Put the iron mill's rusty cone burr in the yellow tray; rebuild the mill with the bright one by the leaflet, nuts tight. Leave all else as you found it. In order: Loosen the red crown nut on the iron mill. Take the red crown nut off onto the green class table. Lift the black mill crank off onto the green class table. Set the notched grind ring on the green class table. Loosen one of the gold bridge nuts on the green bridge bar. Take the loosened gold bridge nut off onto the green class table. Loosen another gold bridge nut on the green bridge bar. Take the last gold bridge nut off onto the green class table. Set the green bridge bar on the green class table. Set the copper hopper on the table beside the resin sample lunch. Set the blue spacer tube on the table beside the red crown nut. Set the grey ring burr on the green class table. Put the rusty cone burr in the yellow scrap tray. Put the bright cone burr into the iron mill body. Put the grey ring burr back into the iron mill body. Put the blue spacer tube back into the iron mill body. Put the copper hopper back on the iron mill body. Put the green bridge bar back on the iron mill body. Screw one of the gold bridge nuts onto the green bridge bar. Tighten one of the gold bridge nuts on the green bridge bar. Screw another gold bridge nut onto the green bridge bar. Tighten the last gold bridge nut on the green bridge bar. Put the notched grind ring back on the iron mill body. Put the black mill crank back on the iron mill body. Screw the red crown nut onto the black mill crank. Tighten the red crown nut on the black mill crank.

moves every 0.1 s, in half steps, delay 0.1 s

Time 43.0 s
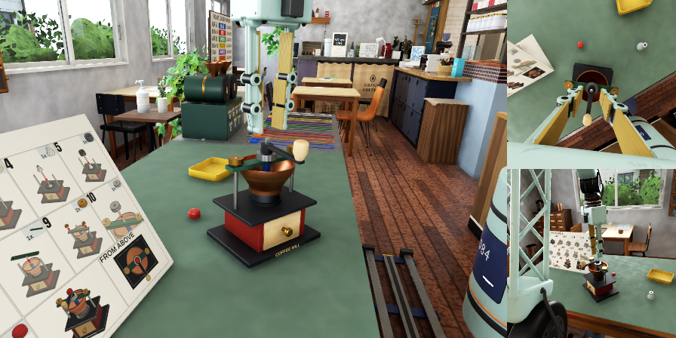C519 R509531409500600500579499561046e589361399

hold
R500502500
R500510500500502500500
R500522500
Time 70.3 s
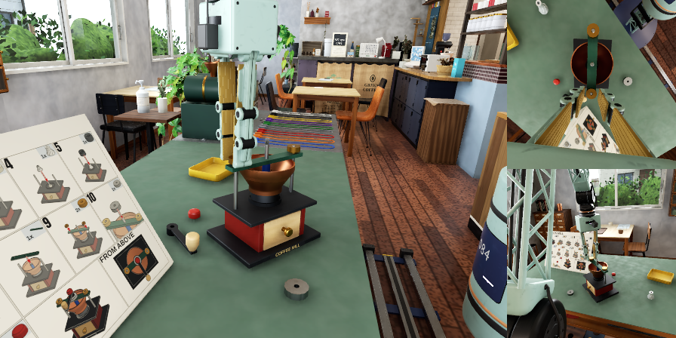C519 R494544398500600500551500414030e570369395

hold
hold
hold
R501498499500488500500
R501498499500456500500
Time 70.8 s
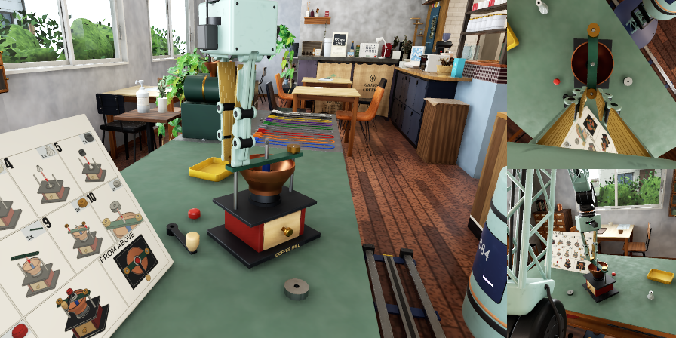C519 R494544398500600500551500414025e570369395

R501498499500428500500
R500498500500418500500
R500498500500416500500
R500498500500418500500
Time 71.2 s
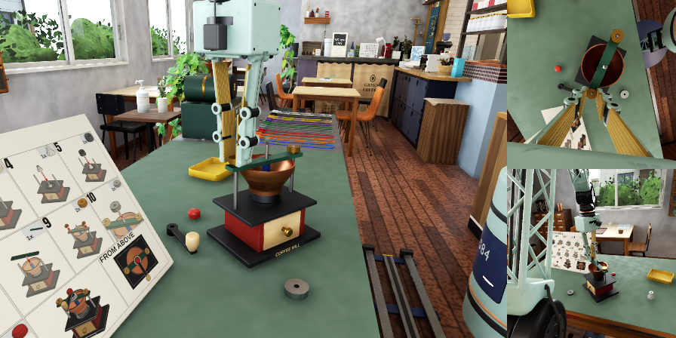C519 R494544398500600500584500445025e570369395

R500498500500418500500
R500498500500418500500
R499498501500418500500
R499498501500418500500
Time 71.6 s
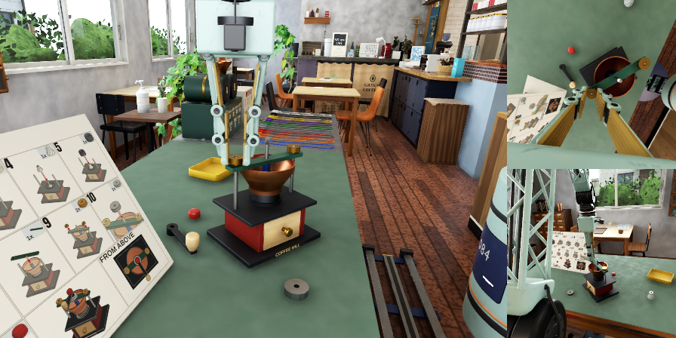C519 R495544398500600500600500505025e570369395

R497498500500418500500
R497498500500418500500
R497498500500418500500
R497498500500418500500
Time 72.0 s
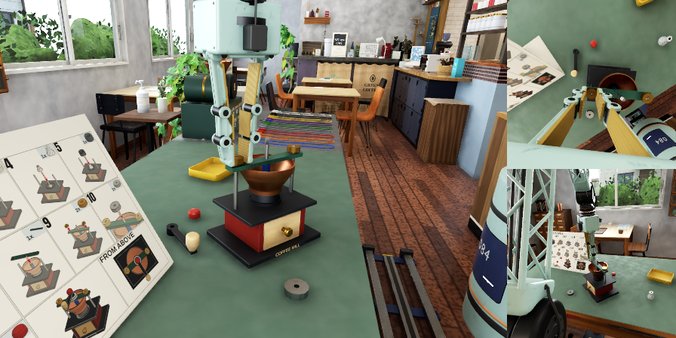C519 R495544398500600500578500563025e570369395

R497498500500418500500
R497498500500418500500
R496498499500418500500
R496498499500418500500
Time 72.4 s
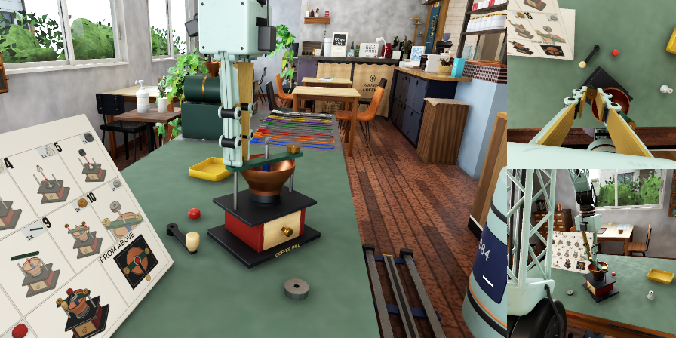C519 R495544398500600500527500596025e570369395

R496498499500418500500
R496498499499418501500
R497498497499418501500
R497498497499418501500
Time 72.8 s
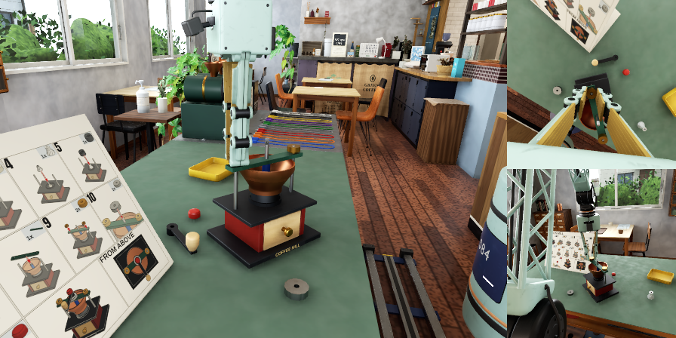C519 R495544398501600500465500594025e570369395

R497498497499418501500
R497498497499418501500
R496498496499418501500
R497498494499418501500
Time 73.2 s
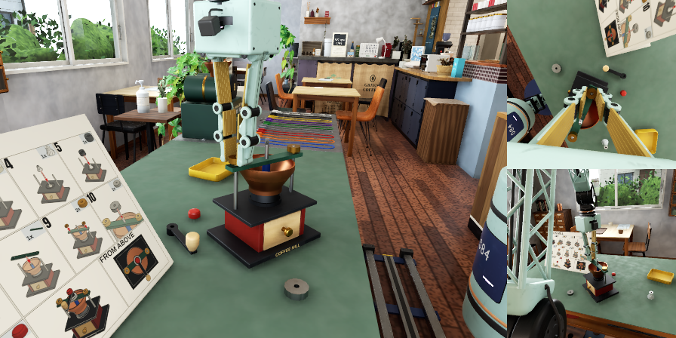C519 R495544399500600500417500556025e570369395

R498498496499418501500
R498498496499418501500
R498498496499418501500
R498498496499418499500
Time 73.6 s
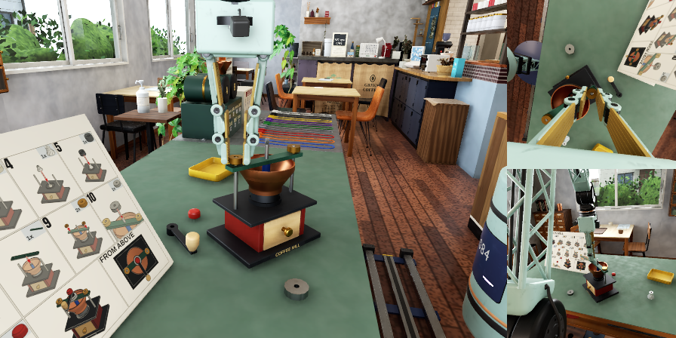C519 R495544399500600501400500497025e570369395

R500498494499418499500
R500498494499418501500
R501498496499418501500
R501498496499418499500
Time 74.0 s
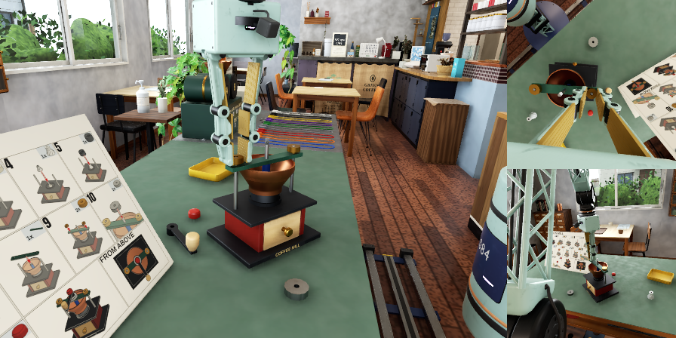C519 R494544399500600501421500439025e571369395

R501498496499418499500
R501498496499426499500
R501498496499456499500
hold
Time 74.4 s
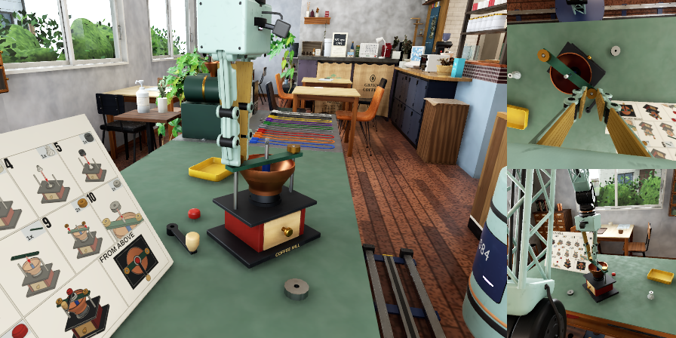C519 R494544398500600500469500405025e571369395

hold
R503498497499500499513
hold
hold
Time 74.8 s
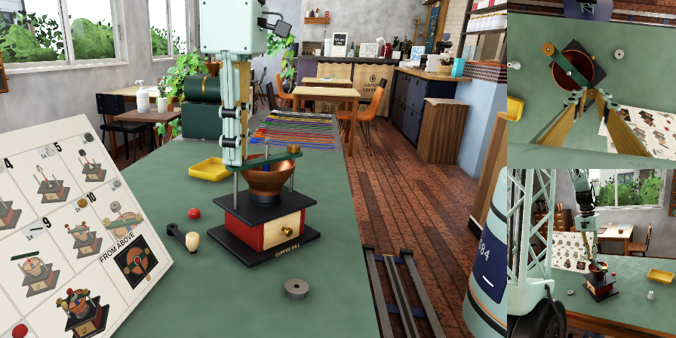C519 R494544398500600500476500403025e571369395

R499500499500502500500
hold
R500502500500522500500
R501500501500556500500
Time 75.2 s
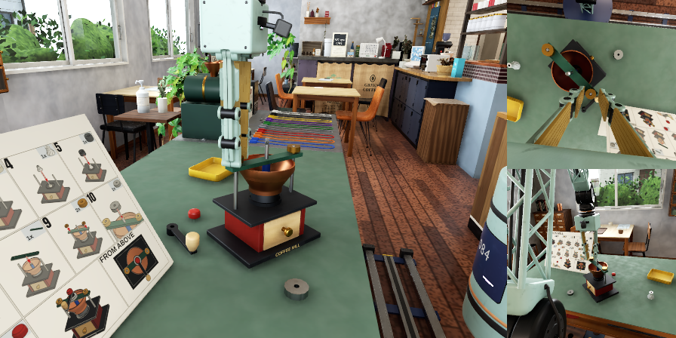C519 R494543398500600500476500403038e571369395

R500500500500578500500
R500500500500582500500
R500500500500582500500
R500500500500582500500
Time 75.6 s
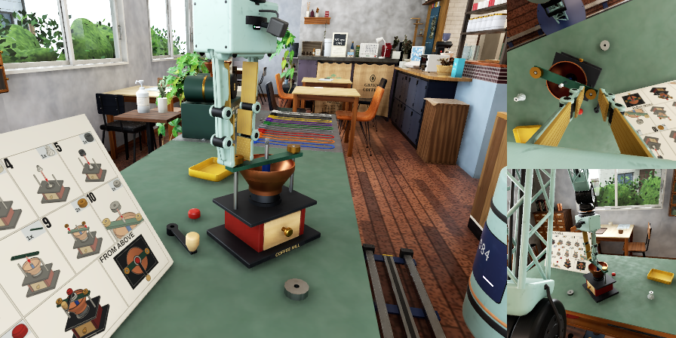C519 R494544398500600500432500427038e571369395

R500500500500582500500
R499500501500582500500
R500500500500582500500
R500500500500582500500
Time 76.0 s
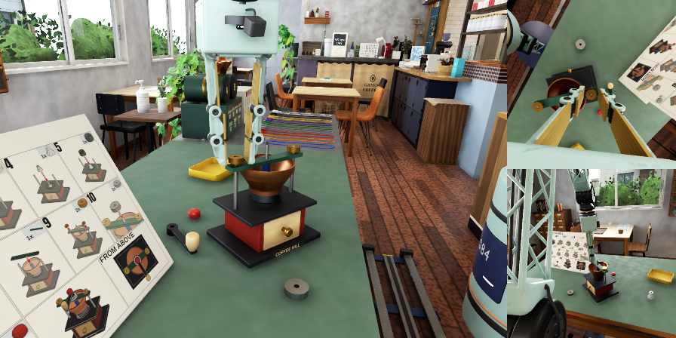C519 R494544398500600500402500481038e570369395

R500500500500582500500
R500500500500580500500
R500500500500582500500
R500500500500582500500
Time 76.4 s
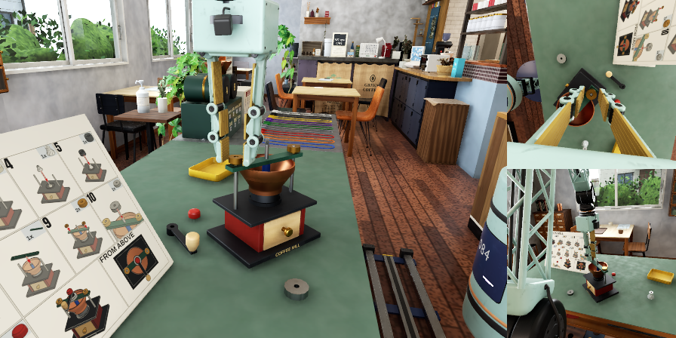C519 R495544398500600500409500542038e571369395

R500500500500582500500
R500500500500582500500
R500500500500582500500
R500500500500582500500
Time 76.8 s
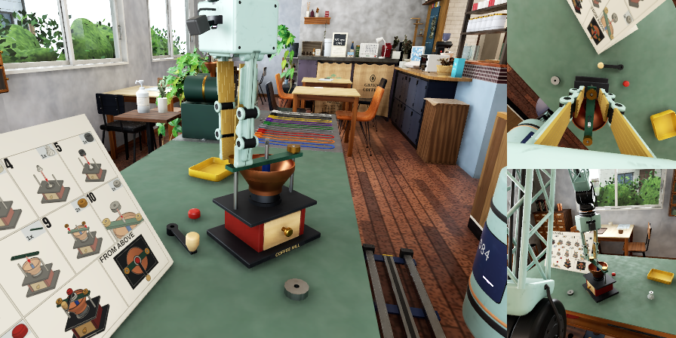C519 R494544398500600500451500587038e570369395

R500500500500582500500
R500500500500580500500
R501500499500582500500
R500500500500582500500
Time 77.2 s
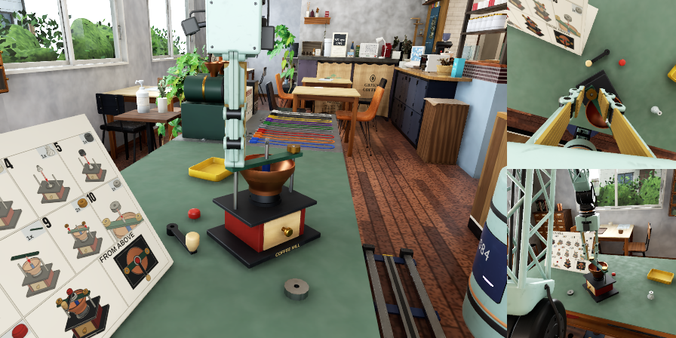C519 R494544398500600500511500599038e571369395

R500500500500582500500
R500500500500582500500
R500500500500582500500
R500500500500582500500
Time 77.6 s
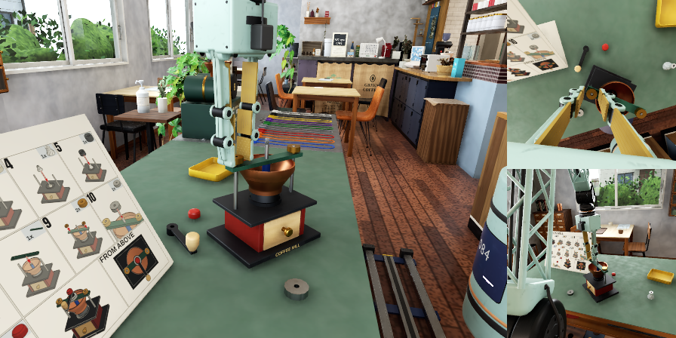C519 R495544398500600500567500574038e571369395

R500500500500580500500
R500500500500580500500
R500500500500582500500
R500500500500582500500
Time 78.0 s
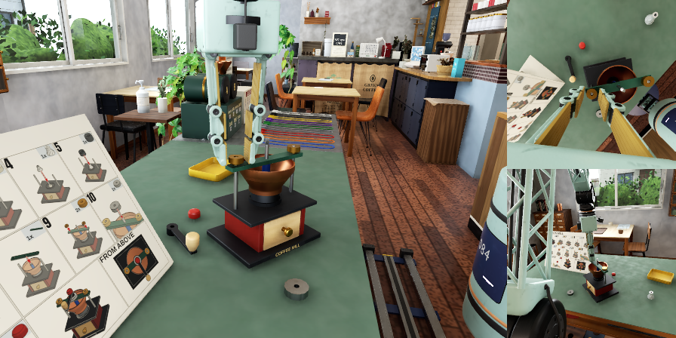C519 R494544398500600500598500521038e571369395

R499500499500582500500
R500500500500582500500
R500500500500582500500
R500500500500582500500
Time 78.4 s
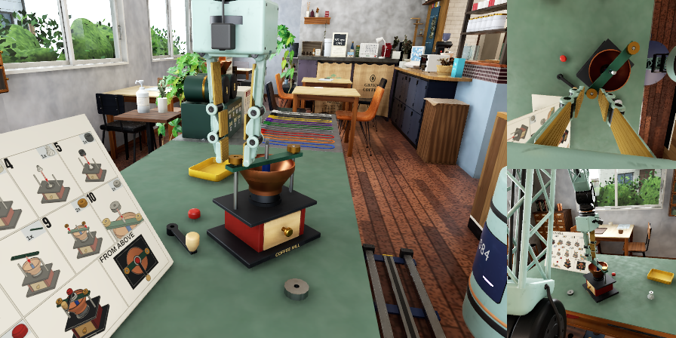C519 R494544398500600500591500460038e570369395

R500500500500582500500
R500498500500566500500
R500500500500534500500
hold
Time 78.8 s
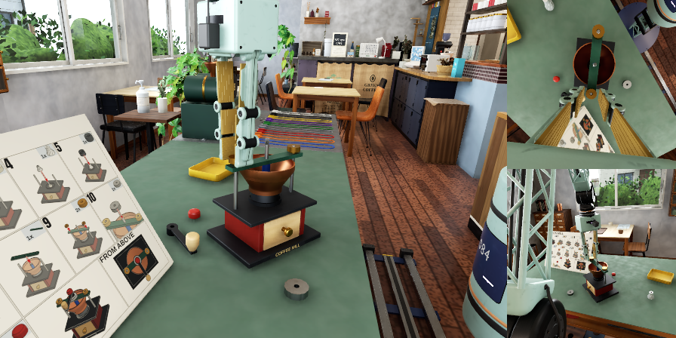C519 R495543398500600500554500416038e570369395

hold
R500500500500498500462
hold
hold
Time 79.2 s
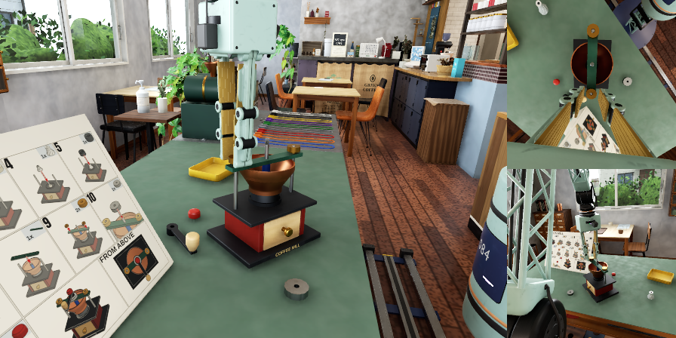C519 R494544398500600500551500414038e570369395

hold
hold
hold
hold
hold
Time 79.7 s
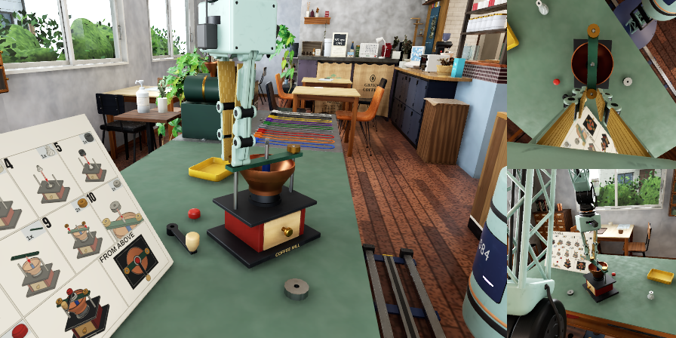C519 R494544398500600500551500414025e570369395

R501498499500484500500
R501498499500452500500
R501498499500426500500
R500498500500418500500
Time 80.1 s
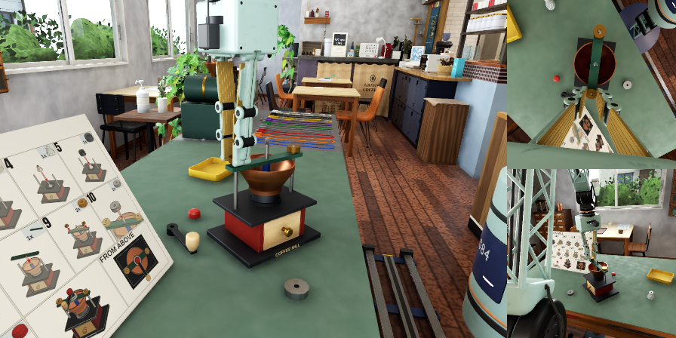C519 R494544398500600500564500423025e570369395

R500498500500418500500
R500498500500418500500
R500498500500418500500
R500498500500418500500
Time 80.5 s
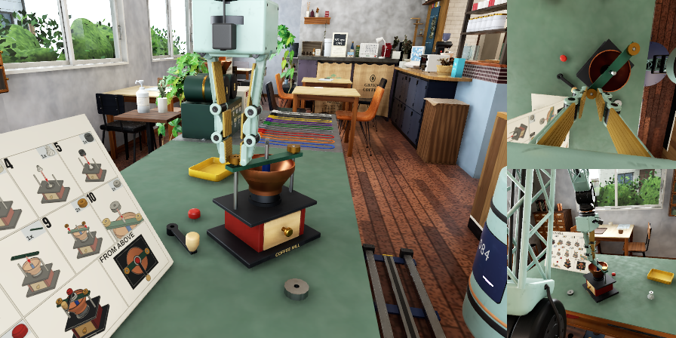C519 R495544398500600500597500476025e570369395

R499498499500418500500
R499498499500418500500
R499498499500418500500
R497498500500418500500
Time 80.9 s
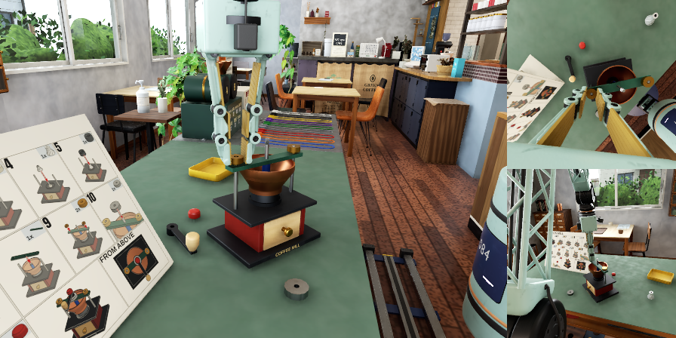C519 R495544398500600500593500537025e571369395

R497498500500418500500
R497500500500418500500
R497498500500418500500
R497498500500418500500
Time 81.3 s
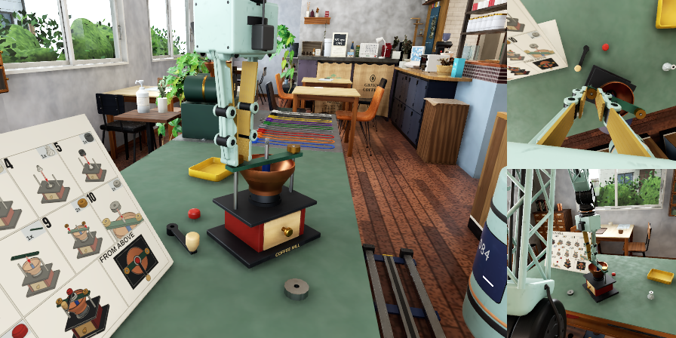C519 R495544398500600500554500584025e571369395

R496498499500418500500
R497498497500418500500
R497498497500418500500
R497500497500418500500
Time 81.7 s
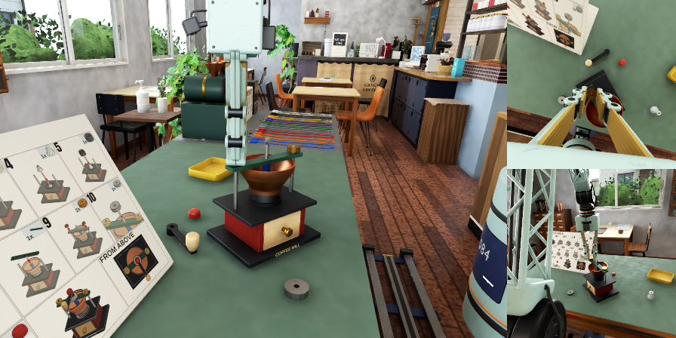C519 R495544398500600500495500600025e571369395

R497500497500418500500
R497500497500416500500
R497500497500418500500
R497500497500418500500
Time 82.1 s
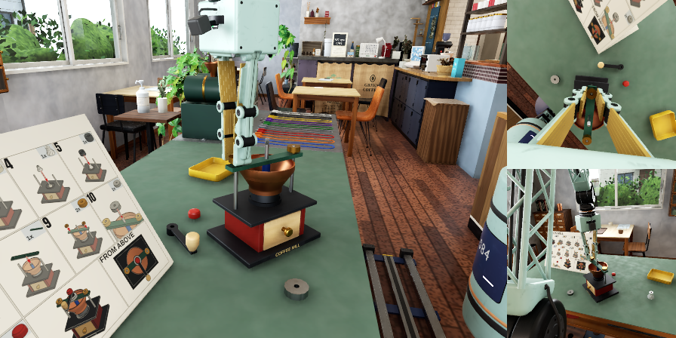C519 R495544398500600500437500578025e571369395

R497500497500418500500
R497500497500418500500
R498500496500418500500
R498500496500418500500
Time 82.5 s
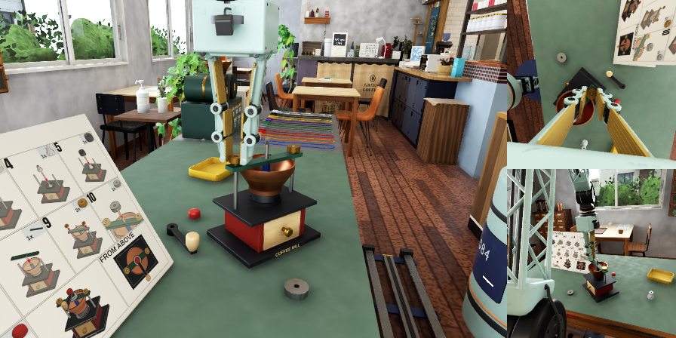C519 R495544398500600501403500526025e571369395

R498500496499418499500
R498500496499418499500
R498500496500418500500
R500500497500418500500
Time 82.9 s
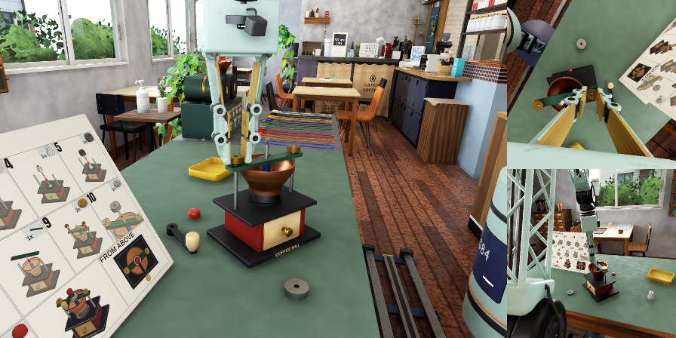C519 R495543398500600500406500465025e571369395

R500500497499418499500
R500500497499418499500
R500500497500418500500
R500500497500428500500
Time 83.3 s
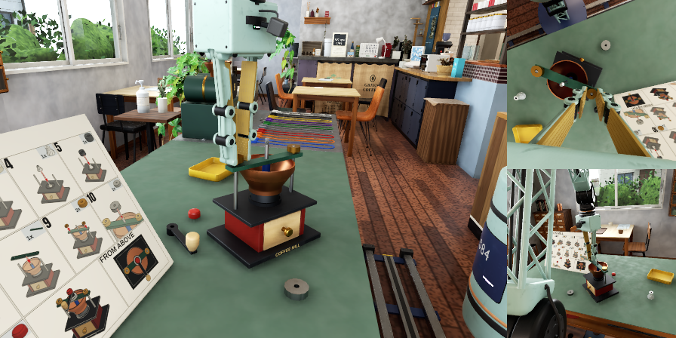C519 R494543398500600500445500417025e571369395

R500500497499460499500
hold
hold
R500500497500500500513
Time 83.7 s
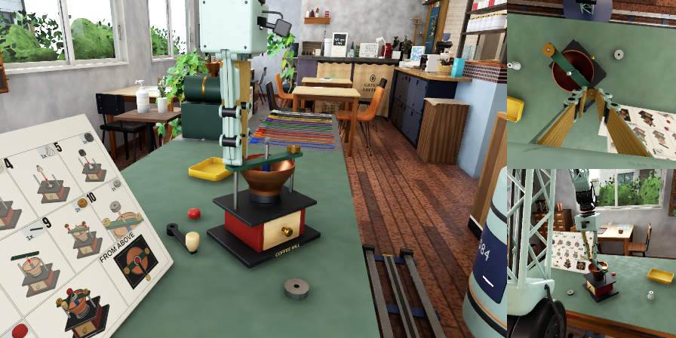C519 R494543398500600500476500403025e571369395

hold
hold
hold
R500500500500502500500
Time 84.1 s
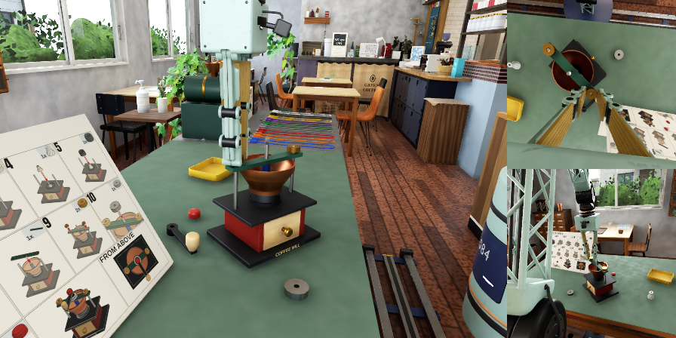C519 R494543398500600500476500403037e571369395

R500500500500526500500
R500500500500560500500
R500500500500578500500
R501500501500582500500
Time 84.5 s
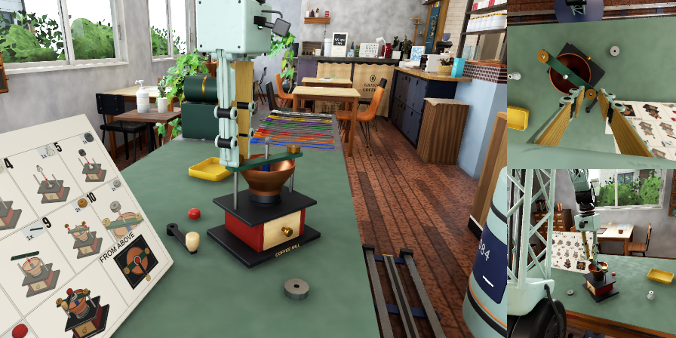C519 R494543398500600500456500410038e571369395

R501500501500584500500
R500500500500584500500
R499500499500582500500
R500500500500582500500
